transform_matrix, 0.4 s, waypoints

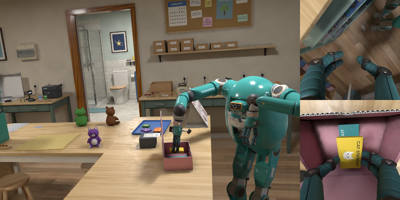R 622 -86 84, 14 -11 -98, 60 80 0, 50, tips 0 -33 145, 12 35 146, -12 34 146. L 369 256 136, 13 1 -99, -99 0 -13, 32, tips 0 25 146, 12 -24 147, -12 -25 147. Base. Camera 1637 1180 732, -55 -81 -21, -81 58 -8
right matrix: -0.784 0.605 0.139 0.622 0.596 0.796 -0.105 -0.086 -0.174 0.000 -0.985 0.084; gripper: 0.050; thumb: 0.000 -0.033 0.145; index: 0.012 0.035 0.146; middle: -0.012 0.034 0.146
left matrix: 0.002 -0.991 0.135 0.369 -1.000 -0.001 0.006 0.256 -0.006 -0.135 -0.991 0.136; gripper: 0.032; thumb: 0.000 0.025 0.146; index: 0.012 -0.024 0.147; middle: -0.012 -0.025 0.147
base: 0.000 0.000 0.000

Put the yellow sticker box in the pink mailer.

right matrix: -0.784 0.606 0.136 0.622 0.596 0.796 -0.109 -0.086 -0.174 -0.004 -0.985 0.043; gripper: 0.036; thumb: 0.000 -0.023 0.143; index: 0.012 0.028 0.146; middle: -0.012 0.023 0.144
left matrix: 0.002 -0.991 0.135 0.369 -1.000 -0.001 0.006 0.256 -0.006 -0.135 -0.991 0.137; thumb: 0.000 0.025 0.145; index: 0.012 -0.025 0.147; middle: -0.012 -0.024 0.147
